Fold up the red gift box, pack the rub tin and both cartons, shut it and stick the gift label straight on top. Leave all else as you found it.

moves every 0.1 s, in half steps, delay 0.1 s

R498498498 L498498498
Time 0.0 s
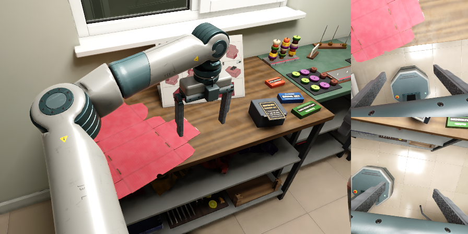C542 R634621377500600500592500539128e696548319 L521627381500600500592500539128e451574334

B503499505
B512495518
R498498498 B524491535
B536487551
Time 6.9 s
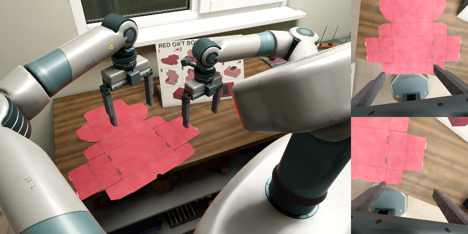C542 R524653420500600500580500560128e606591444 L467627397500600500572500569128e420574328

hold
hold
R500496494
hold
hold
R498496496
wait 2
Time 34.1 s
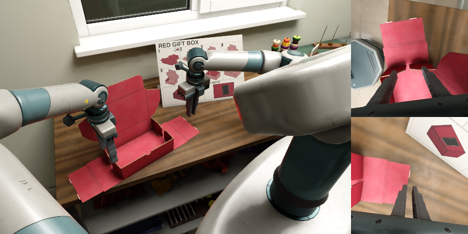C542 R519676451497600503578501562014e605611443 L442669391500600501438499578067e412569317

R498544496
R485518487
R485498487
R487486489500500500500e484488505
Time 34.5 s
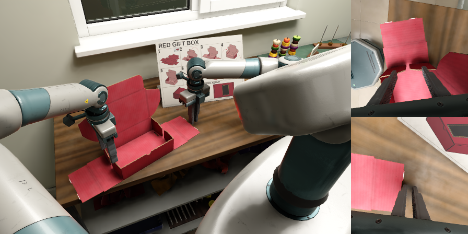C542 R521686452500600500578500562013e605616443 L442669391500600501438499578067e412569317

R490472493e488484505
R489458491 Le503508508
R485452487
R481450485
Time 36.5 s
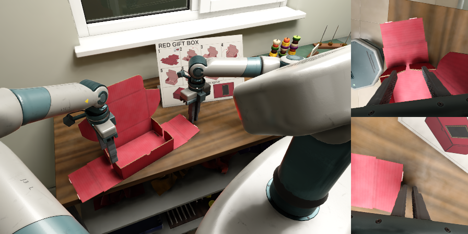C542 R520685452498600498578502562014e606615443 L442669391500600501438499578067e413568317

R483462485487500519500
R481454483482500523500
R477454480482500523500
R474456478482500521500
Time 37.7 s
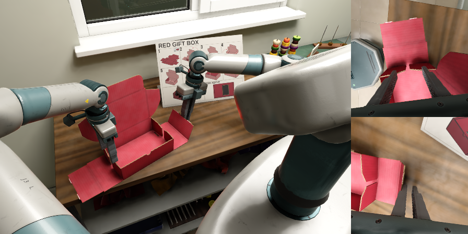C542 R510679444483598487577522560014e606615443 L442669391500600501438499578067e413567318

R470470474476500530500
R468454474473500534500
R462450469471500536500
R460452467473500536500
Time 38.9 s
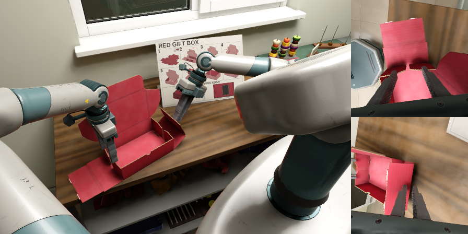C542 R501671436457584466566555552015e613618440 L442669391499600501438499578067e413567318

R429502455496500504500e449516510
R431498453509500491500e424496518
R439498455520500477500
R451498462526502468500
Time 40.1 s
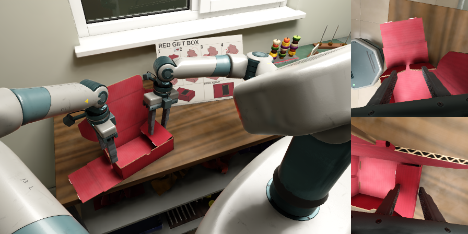C542 R482673423488599490577516561051e574613445 L442669391500600501438499578067e413567318

hold
R500508500507500492500
hold
R500502500502500500497
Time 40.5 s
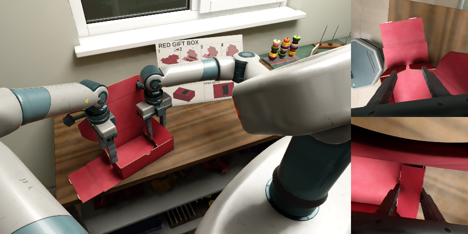C542 R482678423500600500578500562051e564613444 L442669391500600501438499578067e413567318

R500500500500500500496
hold
R498500498500500500503
hold
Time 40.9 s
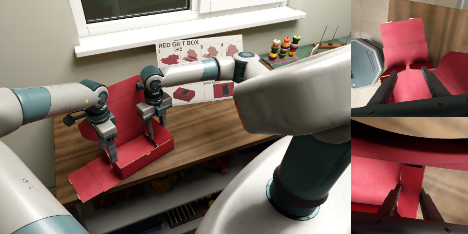C542 R482678423500600500578500562047e564613444 L442669391500600501438499578067e413567318

hold
hold
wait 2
R498502500
R496502500
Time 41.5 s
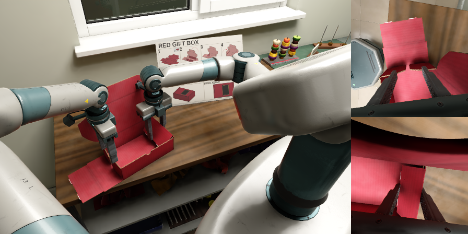C542 R482678423500600500578500562050e564613444 L442669391500600501438499578067e413567318

hold
hold
hold
R509508509509500491490
R519514517515500481490
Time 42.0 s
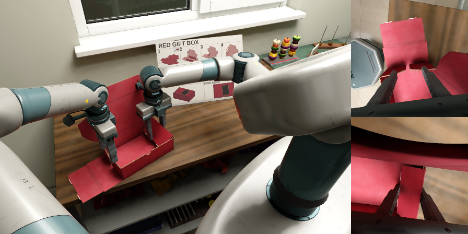C542 R482678423500600500578500562050e564613444 L442669391500600501438499578067e413567318

R521516518516500479490
R519514515511500485490
R517510513502500498490
R513506509493500510490 L500512494
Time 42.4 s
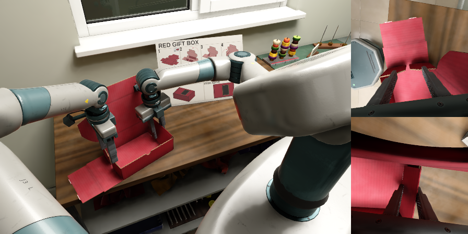C542 R484679426509599507578489562031e560612444 L442669391500600501438499578067e413567318

R510502507487502515490 L500474494
R506502504487502515490 L500438494
R504498502491502511490 L502430496
R502498498498500506492
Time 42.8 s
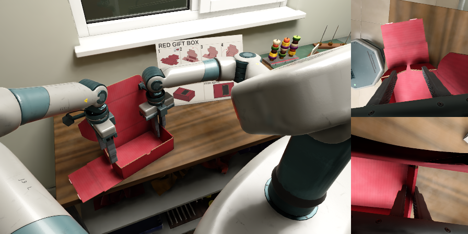C542 R485680427502600501578498562016e567613445 L442667390500600500438500578068e413566317

R502498496500500502493
R500498498500500500494
R500498498500500500495
R500498498
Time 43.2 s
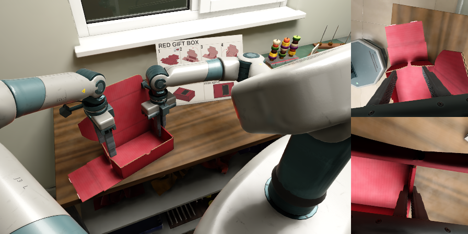C542 R486680427499600499578501562009e569614445 L442660390500600500438500578068e413563315

hold
L504498498502508502460
L516498505507528513460
L529498510512550523460
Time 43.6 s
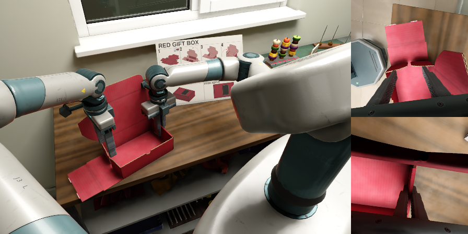C542 R486680427500600499578501562008e569614445 L442660390500600500438500579062e413563315

L541496515516568529468
L547496518518576533500e534468525
L547494520518578533500e536466523
Re498498500 L549494518519578536500
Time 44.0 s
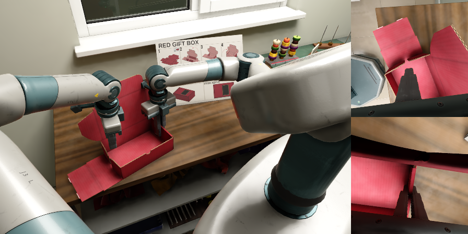C542 R486680427500600499578501562008e569613445 L447660392488599509465487593000e417559318

L549494518520578534500
L551494520520578534500
L553494520518578533500
L555492520517578535500
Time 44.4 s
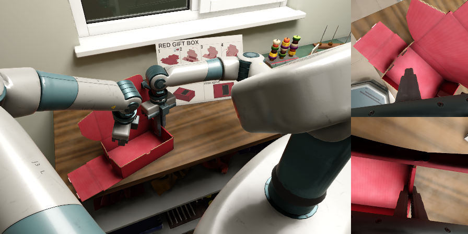C542 R486680427500600499578501562008e569613445 L455659396477594527510475596000e423553321

L557492520517578535500
L557492520520578534500
L557492520520578534500e515498513
L559492518520578534500
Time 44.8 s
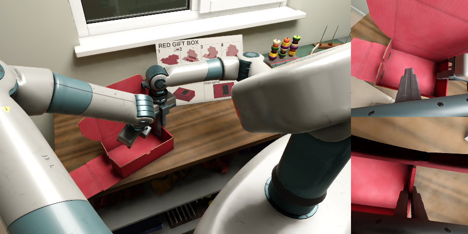C542 R486680427500600499578501562008e569613445 L463658399476586546553472580000e426552324

L561492519518578533500
L561492517517578535500
L561492517517578535500
L565494515520580534500e470546498
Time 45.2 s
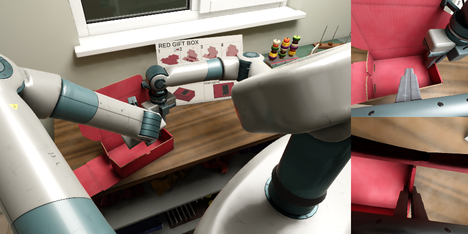C542 R486680427500600499578501562008e569613445 L472657403484576562585479548000e428551325

L567496517520578534500e448574492
L572504527518572531500e446598500
R498502498 L582524556514554523500
R500502498502500500500 L585544575509534515500
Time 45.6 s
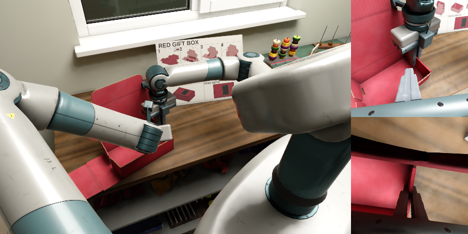C542 R486680427500600499578501562008e569613445 L482657406499568573600493507000e423560325

L565550563
L537546535
L511542509e495566516
R500504498504500496500 L500538498e476572500
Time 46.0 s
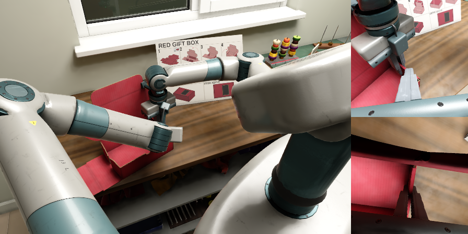C542 R485680427500600499578500562008e568613445 L493664416506566575600500492000e427571334

R502508500511500487500 L496530496
R504510500520500477500
R508512503526500468500
R510512505533500458500e395482480 L498526496
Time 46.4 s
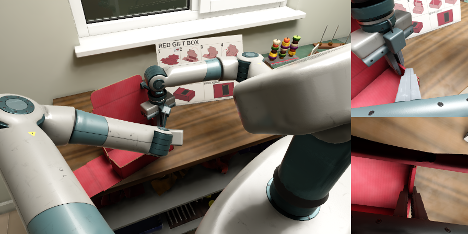C542 R486680427502600501578498562009e567613445 L494666416506564577600500492000e423579334

R510512505535500457495e389466478
R510512505533500460494e393462476
R508510505526500468492e417468480
R506510502520500477491
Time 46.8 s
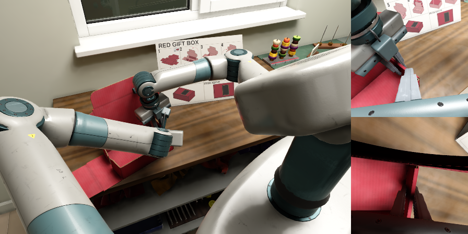C542 R486680428517598513576478561018e556608443 L493666416506563577600500492000e423580333

R506510502515500483490
R504510500513500487490
R504510500511500487490
hold
hold
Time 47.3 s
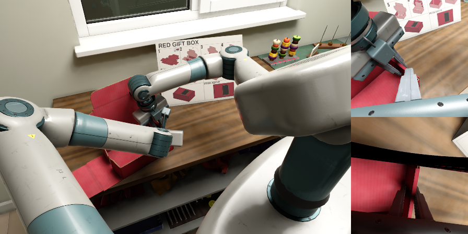C542 R487680428522596517575473560021e552606442 L493666416506564577600500492000e423580333

hold
R504510500511500487519
Re465492489
hold
hold
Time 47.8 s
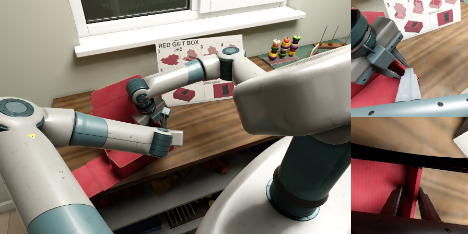C542 R487682428525595519574468559040e550607441 L494666416507564577600499492000e423580333

R502496500500500502500
R500494496491500511500
R498490494484500521500 L492510493492498501500
R497486490478500528500e569500519 L477474484486492499500
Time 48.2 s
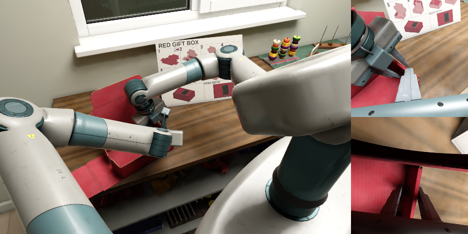C542 R487681428526594521574467559040e549605442 L494666416507563577600499492000e423580333

R497482490474500532500e581500520 L450444468474484496500
R497480488473500534500 L408440443461470491500
R497478488476500532500 L376452418449460486500
R499484490482500523500 L355476403441450482500
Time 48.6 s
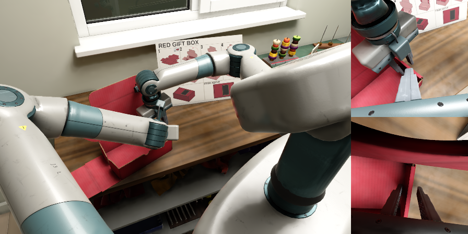C542 R486679427510599507578487562040e561605445 L487661413503571570600497499000e423568329

L345488398439448479500e465420407
R498498496 L345492398441448480500e455458410
L343496398443452480500
L345500398447456482500
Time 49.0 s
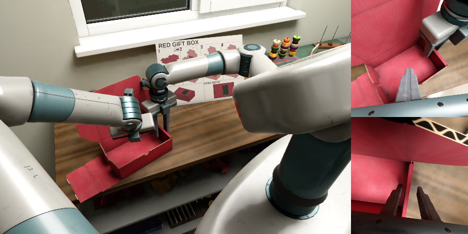C542 R486678426500600500578500562040e569606446 L464658398495589545596492527000e418553315

L345502400449460484500
L345504402453462484500e449528434
L347512402457466487500e452534440
L351528405465470489500e454542442
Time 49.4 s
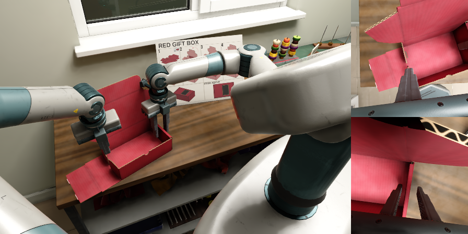C542 R486678426500600500578500562040e569606446 L440659384496598518587494549000e409554303

L361548405475478492500e446564438
L369572408484486497500e441582429
L386578417e445586432
L422560440e464562451
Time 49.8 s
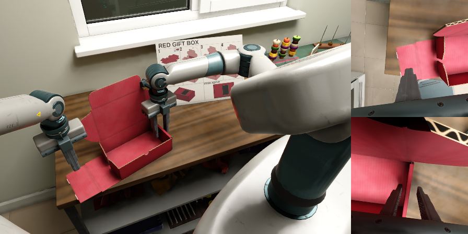C542 R486678426500600500578500562040e569606446 L417665370501600502579498561000e401562292

L458534467e482534477
hold
hold
hold
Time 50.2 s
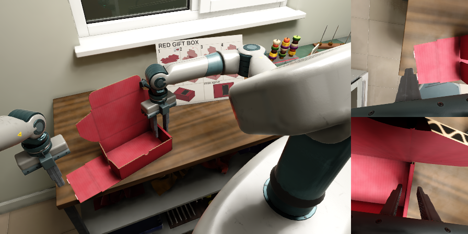C542 R486678426500600500578500562040e569606446 L407672363500600501578499562000e396569285

hold
L500498498
hold
R502496498
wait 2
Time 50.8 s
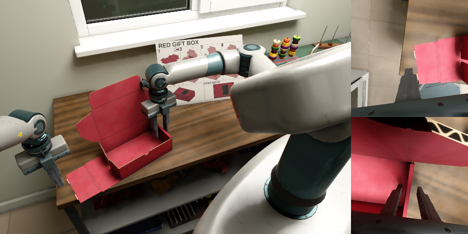C542 R486678426500600500578500562040e569606446 L407672363500600500578500562000e396569285

R502498498
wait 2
R494500498500500500460 L498544500500500500514
R490500497 L496586500
R488500497 L496596500e488580523
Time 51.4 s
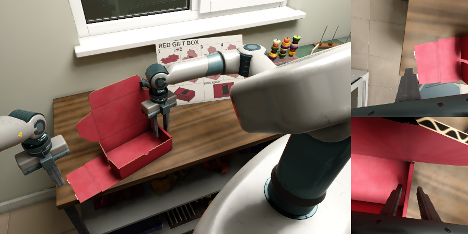C542 R486677426500600500578500562040e569606446 L407672363500600500578500562000e396570285

L500574502e489570513
L509538509
L519514513
L519494511
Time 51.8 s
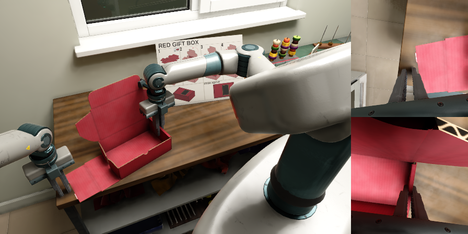C542 R485678426500600500578500562008e567606445 L407686363500600500578500562014e395580288

L515486509
L512472507
L512458507
L515450511
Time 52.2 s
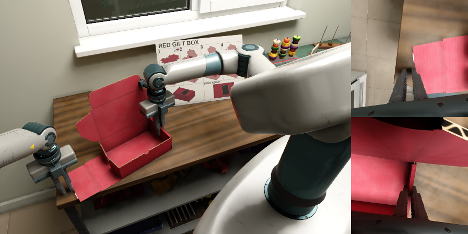C542 R485678426501600500578499562008e567606445 L408685364499600500578501562013e395580289

R498500496 L521448514
L525452518
L529456520
L528464522
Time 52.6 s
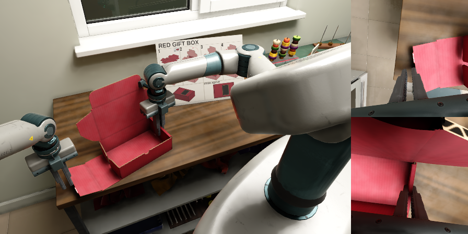C542 R485678426501600500578499562008e567606445 L410678366499600500578501562013e396576289

L525474518502500496500
L506494502509500491500
L485512485515500481500
L466524469520500475500e466548415
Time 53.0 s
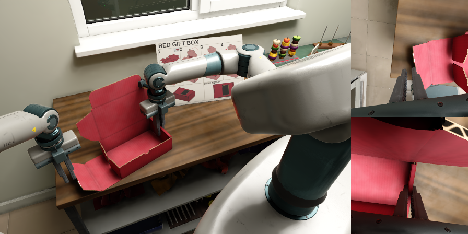C542 R485678426501600500578499562008e567606445 L413673368500600500578500562013e397574290

L459530463520500475500e468552413
L466534471511500489500
L481540483498500504500
L494544494487500515500
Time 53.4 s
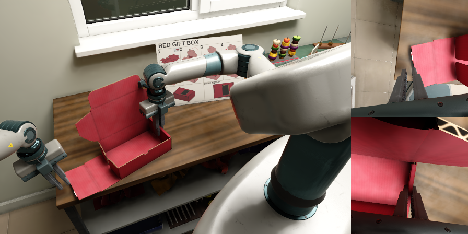C542 R484678426500600500578500562008e567606445 L407678364512599509577485562014e392580278

L502544500482500521500
L510534505487500517500
L517518509
L519494511502500500500
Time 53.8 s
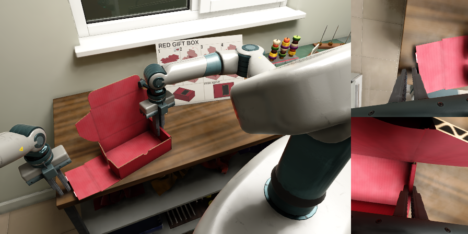C542 R485678426500600500578500562008e567606445 L407685363504600502578496562014e393581285

L517474511509500489500
L517460513515500481500
L519452515518500477500
L523454518518500477500e491504463
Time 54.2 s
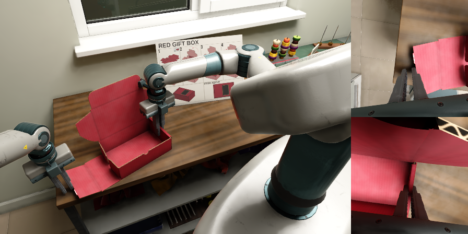C542 R485678426500600500578500562008e567606445 L409684365505600504578494562013e393581284

L527456520518500479500
L532462524515500481500
L536470527513500485500
L532494524506500494500
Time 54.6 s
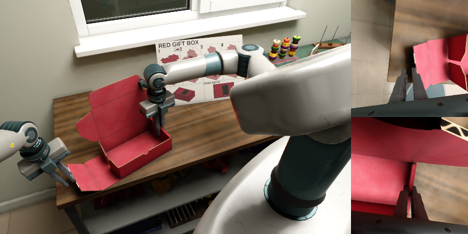C542 R485678426501600500578500562008e567606445 L412677367516598512577480561013e392582279

L529520520500500502500
L527542518493500508500
L527548518493500508500
L529524520504500496500
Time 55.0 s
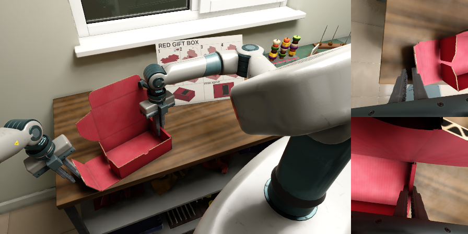C542 R485678426501600500578499562008e567606445 L417677371519597514576476560014e392583282

L529494520515500481500
L528466522524500470500e485534457
L530452522529500466500e484536447
L538448529531500464500e487536455
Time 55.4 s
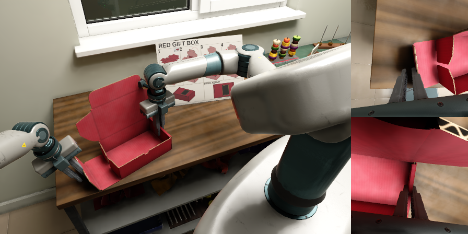C542 R485678426501600500578499562008e567606446 L421679374524595518575470559013e392586282

L544452533529500464500e489542459
L532466524522500474500e492538471
hold
hold
